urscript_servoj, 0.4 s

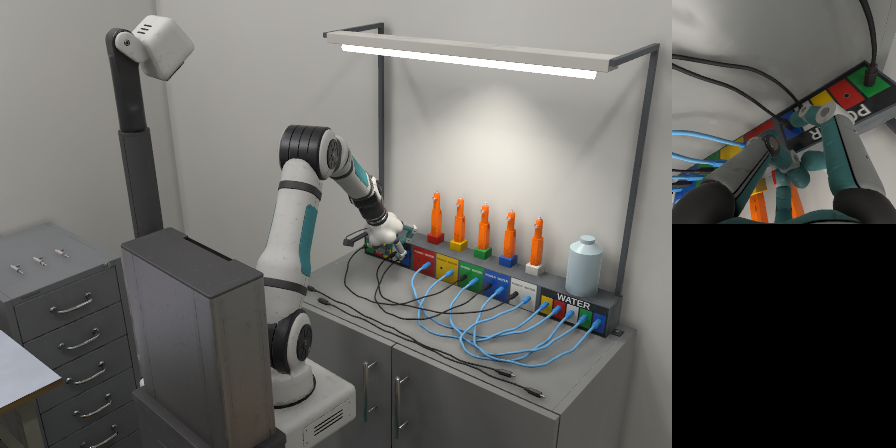R joints -26 28 98 -23 26 38, 684 256 65, 51 5 -86, 86 9 51, 39, tips 0 28 100, 22 -5 143, 16 22 108, -16 22 108, -15 -5 142. Torso joints 528. Base. Camera -586 -857 875, 63 67 -39, 72 -70 -3
servoj([-0.4529, 0.4965, 1.7054, -0.3989, 0.4614, 0.6643])
rq_move(192)
set_thumb([0.000, 0.028, 0.100])
set_index([0.022, -0.005, 0.143])
set_middle([0.016, 0.022, 0.108])
set_ring([-0.016, 0.022, 0.108])
set_little([-0.015, -0.005, 0.142])
set_torso([0.528])
set_base([0.000, 0.000, 0.0000])

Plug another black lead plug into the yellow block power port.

servoj([-0.4481, 0.3511, 1.8575, 0.0422, 0.4520, -0.0730])
set_index([0.013, -0.004, 0.146])
set_middle([0.016, 0.022, 0.109])
set_little([-0.014, -0.004, 0.146])
set_base([0.000, 0.000, -0.0002])
